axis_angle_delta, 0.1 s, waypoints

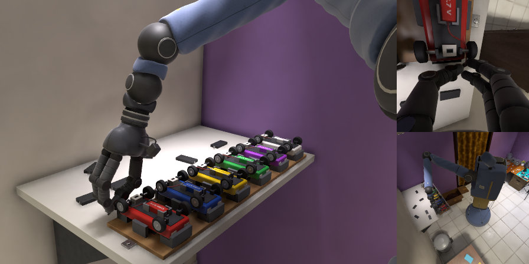R 517 -568 848, 26 23 -94, 61 72 34, 0, tips 0 -10 176, 15 16 178, -15 7 176. Base. Camera 356 109 1231, -4 -95 -31, -100 3 3

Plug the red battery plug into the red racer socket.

position: 0.0 0.0 0.0; rotation: -0.46 0.89 0.02 0.7; thumb: 0.0 1.7 -0.8; index: 0.0 -1.7 -0.7; middle: 0.0 -1.0 -0.5
base: 0.0 0.0 0.0
